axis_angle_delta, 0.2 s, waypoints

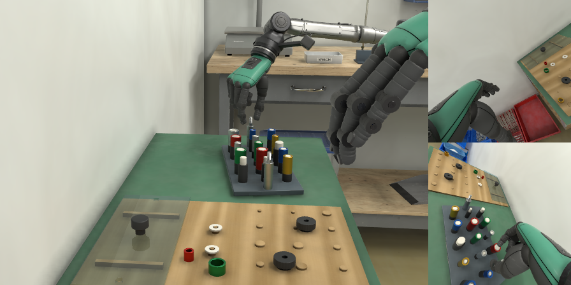R 532 -405 929, 0 -1 -100, 69 72 0, 18, tips 15 24 125, 15 70 125, 7 43 71, -10 41 62, -22 40 56. L 440 295 1094, 0 1 -100, -100 1 0, 96, tips 15 12 123, 21 -106 124, 4 -106 125, -13 -107 122, -28 -104 102. Base. Camera 603 702 1227, 1 -95 -31, -100 -1 1

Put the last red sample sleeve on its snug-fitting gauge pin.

right position: 1.4 5.3 -0.1; rotation: 0.00 0.01 1.00 2.8; gripper: 1.8; thumb: 0.0 0.0 0.0; index: -0.1 0.0 0.0; middle: 0.0 0.0 0.2; ring: 0.0 0.0 0.2; little: 0.0 0.0 0.2
left position: 0.0 0.0 0.0
base: 0.0 0.0 0.0
